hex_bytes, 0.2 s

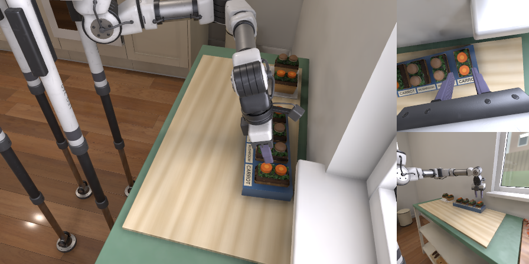R 174 593 517, 31 95 -5, -16 0 -99, 40. Base. Camera 1545, 0 71 70, 100 0 0

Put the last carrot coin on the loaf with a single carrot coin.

6867D56898036FE80446D800800800
